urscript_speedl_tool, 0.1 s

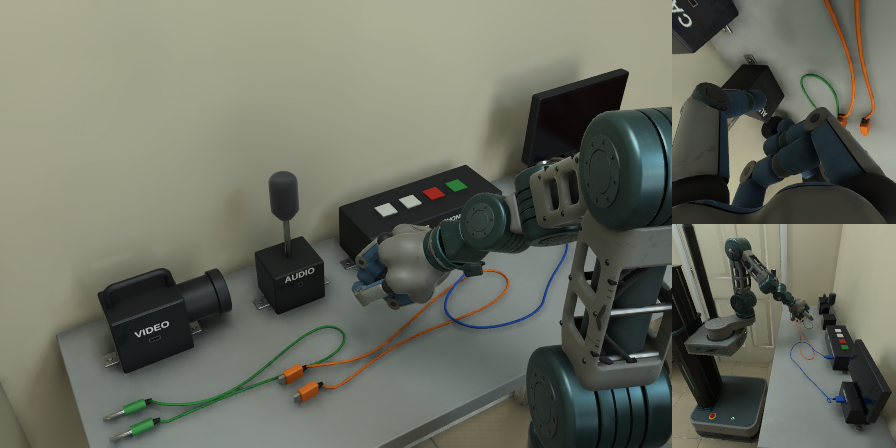R 26 678 744, -62 70 36, -51 -2 -86, 24, tips 0 -39 158, -15 0 130, 0 3 153, 22 0 97. Base. Camera 785, -1 60 80, 100 2 0

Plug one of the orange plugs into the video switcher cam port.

speedl(in_tool([0.009, 0.132, 0.010, -0.27, 0.10, -0.65]), a=5)
rq_move(217)
set_thumb([0.000, 0.000, 0.000])
set_index([0.000, 0.000, 0.000])
set_middle([0.000, 0.000, 0.000])
set_ring([0.000, 0.000, 0.000])
set_base([0.000, 0.000, 0.00])
